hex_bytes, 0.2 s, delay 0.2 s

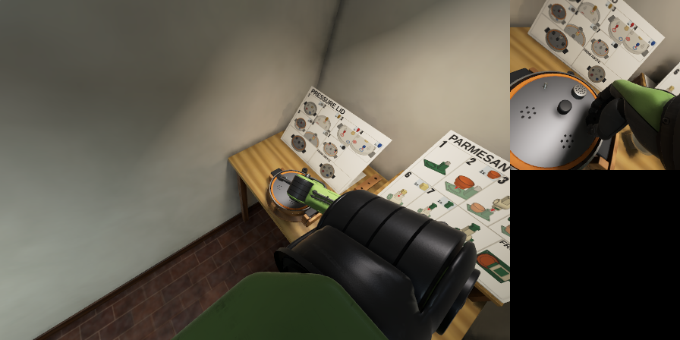R 203 701 373, -1 100 0, 77 1 64, 18, tips 14 29 124, 24 62 125, 5 62 125, -10 42 56. Base. Head -37 54. Camera 784, 0 81 58, 100 0 0

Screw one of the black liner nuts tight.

7FF7F68007DC803960F80800800800800800800800800800800800800800800800800800
